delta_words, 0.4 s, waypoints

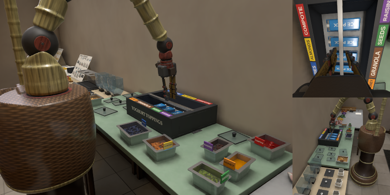R 119 353 1173, 10 99 7, -82 12 -56, 33. Base. Camera 491, -1 29 96, 100 3 0

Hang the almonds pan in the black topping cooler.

R left 15 up 10 near 130 tipnear 1 ccw 26 tipleft 1 close 11 B500500500
